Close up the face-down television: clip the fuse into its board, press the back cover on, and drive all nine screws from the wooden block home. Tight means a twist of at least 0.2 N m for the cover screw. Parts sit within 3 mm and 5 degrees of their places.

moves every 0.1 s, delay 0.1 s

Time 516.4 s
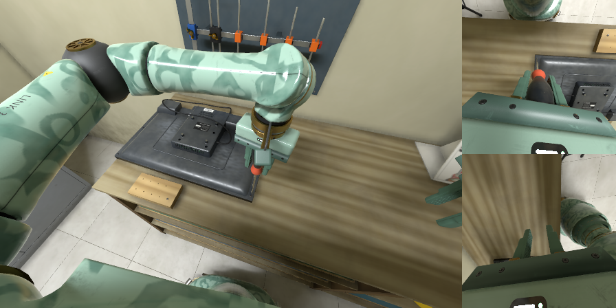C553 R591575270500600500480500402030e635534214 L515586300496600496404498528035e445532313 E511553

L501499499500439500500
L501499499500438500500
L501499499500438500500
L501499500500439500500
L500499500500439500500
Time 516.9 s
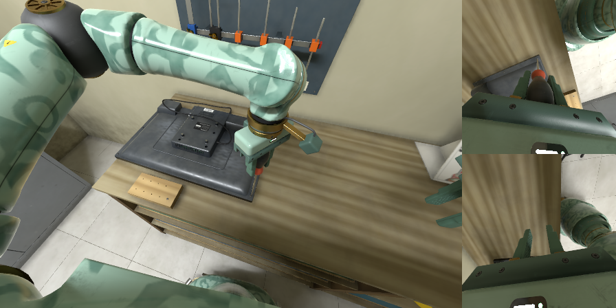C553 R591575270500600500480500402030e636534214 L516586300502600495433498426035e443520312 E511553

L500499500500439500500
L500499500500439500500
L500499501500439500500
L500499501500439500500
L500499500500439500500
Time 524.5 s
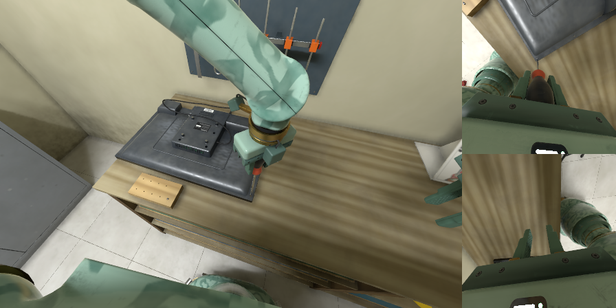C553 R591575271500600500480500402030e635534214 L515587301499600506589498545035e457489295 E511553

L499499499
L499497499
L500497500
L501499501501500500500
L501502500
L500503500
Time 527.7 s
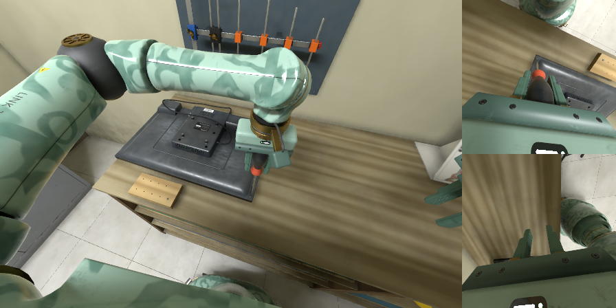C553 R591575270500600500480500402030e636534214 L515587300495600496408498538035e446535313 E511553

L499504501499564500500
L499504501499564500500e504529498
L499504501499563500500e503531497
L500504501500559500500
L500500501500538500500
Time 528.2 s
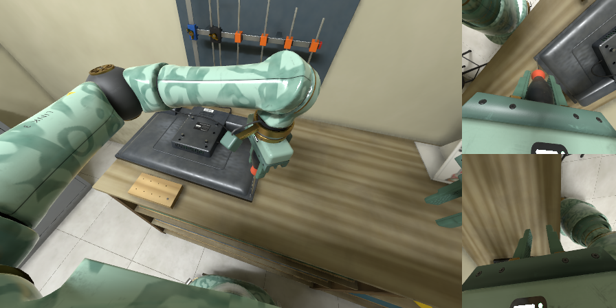C553 R591575270500600500480500402030e635534214 L515587301493600502494497600035e448547312 E511553

L499496500500511499500
L499495499500479499500
L499497498500454500500
L500498498500441500500
L500499499500438500500e495479502
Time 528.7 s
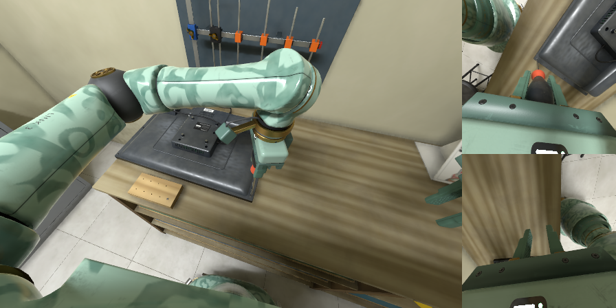C553 R591575270500600500480500402030e635534214 L515586300493600501473498596035e447540313 E511553

L500499499500439500500
L500499498500439500500
L501498498500439500500
L501499499500439500500
L501499499500438500500
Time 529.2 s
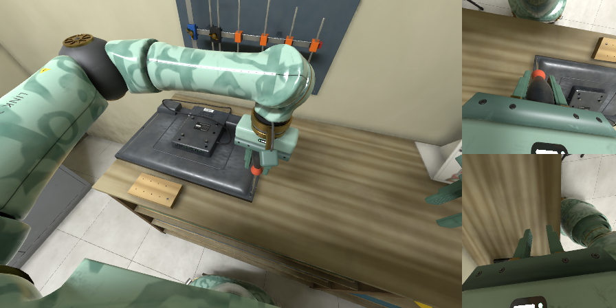C553 R591575270500600500480500402030e635534214 L515586300497600494402498518035e445529313 E511553

L501499499500439500500
L501499499500439500500
L501499500500439500500
L500499501500439500500
L500499501500439500500
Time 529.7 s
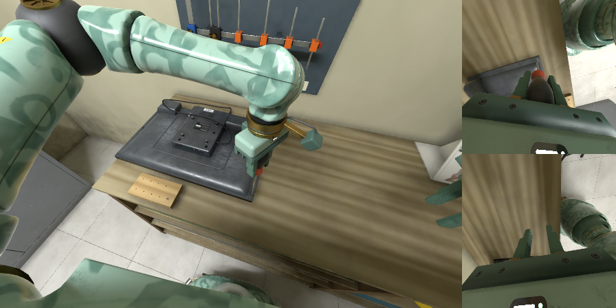C553 R591575270500600500480500402030e635534214 L516586300504600495441498420035e442518311 E511553

L500499500500438500500
L501499500500438500500
L500499501500439500500
L500499501500439500500
L499499501500439500500
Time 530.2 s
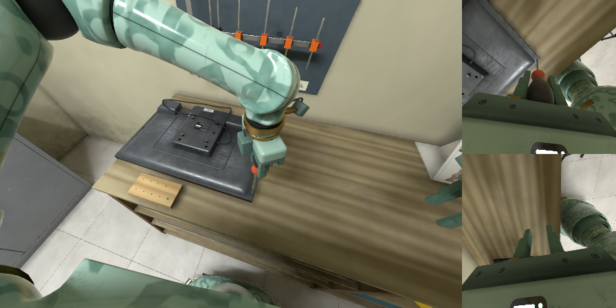C553 R591575270500600500480500402030e635534214 L516586300506600501546498411035e446504306 E511553

L499499500500439500500
L498499500500438500500
L498499500500438500500
L499499500500438500500
L499499500500442500500e516486486
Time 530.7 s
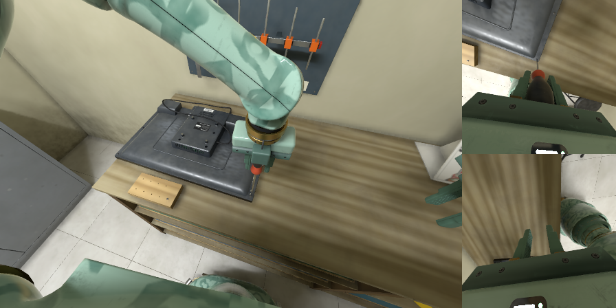C553 R591575270500600500480500402030e636534214 L515586301502600506600498502035e455490297 E511553

L499500500500463500500
L499501500
L499502500
L500502499
L500501499
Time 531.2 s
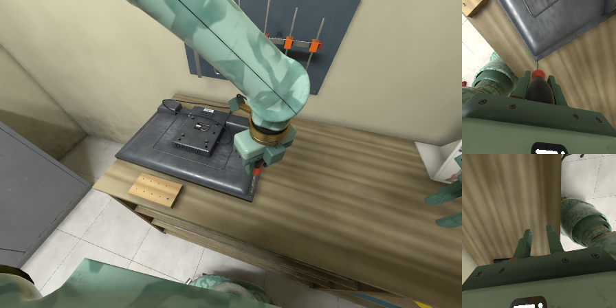C553 R591575270500600500480500402030e636534214 L515587301499600506590498544035e457489295 E511553

L500500499500500500500
hold
hold
L499498499
L499496499
L499496500
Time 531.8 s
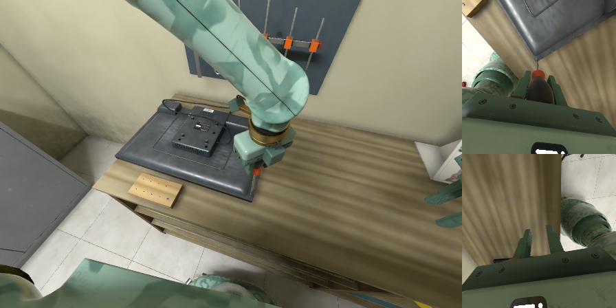C553 R591575270500600500480500402030e635534214 L515587301499600506590498544035e457489295 E511553

L500498501501500500500
L500501501
L500503500
hold
hold
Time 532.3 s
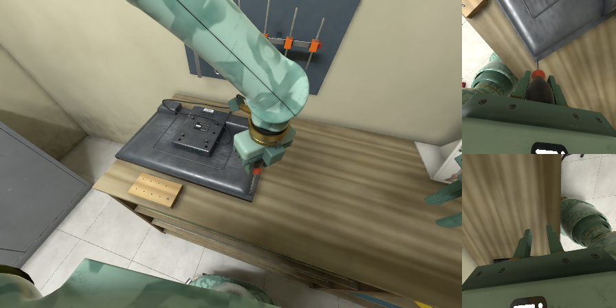C553 R591575270500600500480500402030e635534214 L515587301499600507590498544035e458489295 E511553

hold
L500497500
L500496500
L500496499
L500499498
L500501499
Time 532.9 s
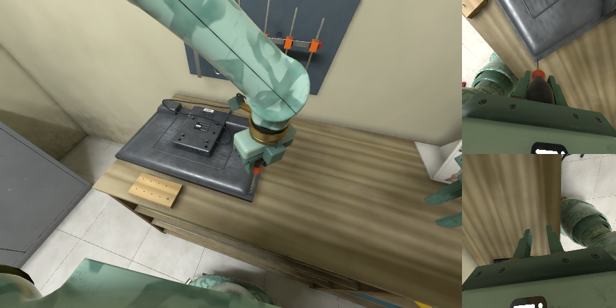C553 R591575270500600500480500402030e635534214 L515586301499600507590498544035e457488295 E511553

L499503499
hold
L499501499
hold
hold
L500499500
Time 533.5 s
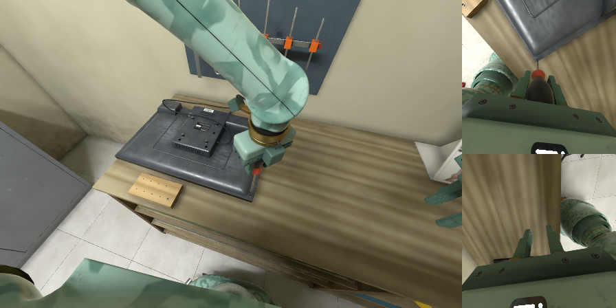C553 R591575270500600500480500402030e635534214 L515587301499600507590497544035e457489295 E511553

L500497500
L500497499
hold
L499501499
L499503499
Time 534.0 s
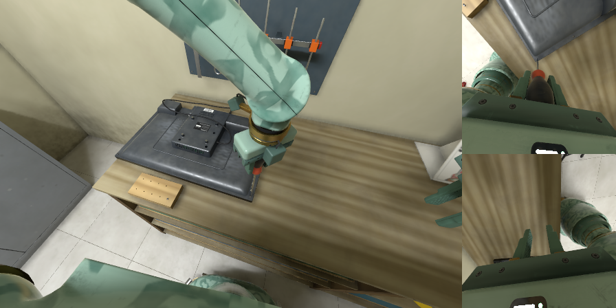C553 R591575270500600500480500402030e635534214 L515587301499600507590498544035e457488295 E511553

hold
L500501499
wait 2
L500499500
L499497500
L500497500
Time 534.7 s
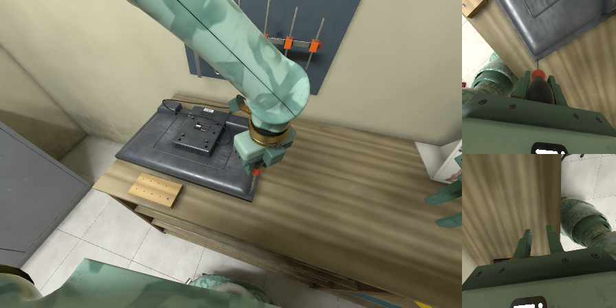C553 R591575270500600500480500402030e635534214 L515587301499600507590498544035e457488295 E511553

L501499499
L501502499
L500503499
hold
hold
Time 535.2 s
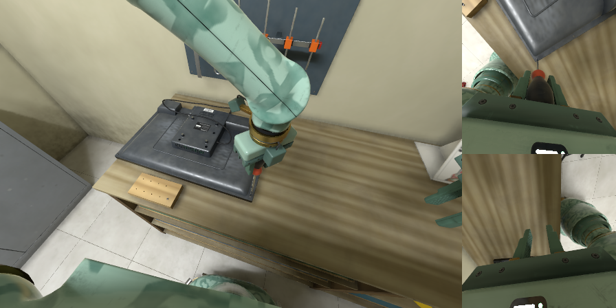C553 R591575270500600500480500402030e635534214 L515587301499600507590498544035e458489295 E511553

L499502500
L500504500500503500500
L500504500500523500500
L501504500500544500500
L500504500499555500500
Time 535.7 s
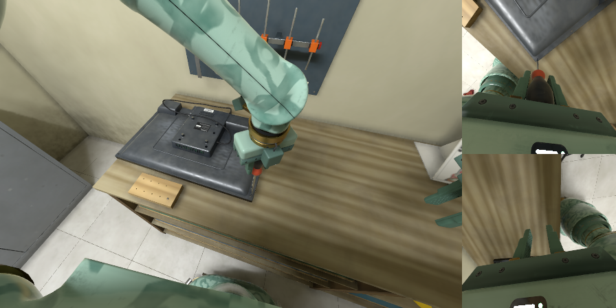C553 R591575271500600500480500402030e635535214 L515588301501600507599498516035e455492299 E511553

L500504500499558500500
L501504499500558500500
L501504499500558500500
L500504499499559500500
L500504500499559500500
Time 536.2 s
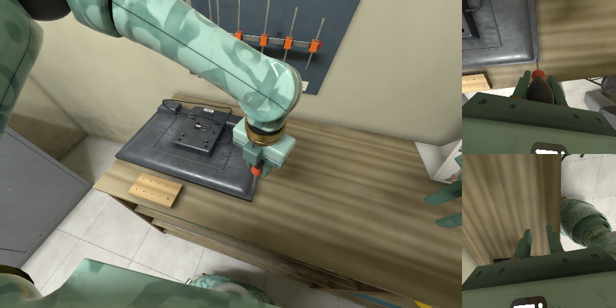C553 R591575270500600500480500402030e635534214 L516587300506600503564499423035e446506307 E511553

L500504499499558500500
L500504498500559499500
L499504498500558499500
L499504499499558500500
L499504499499558500500
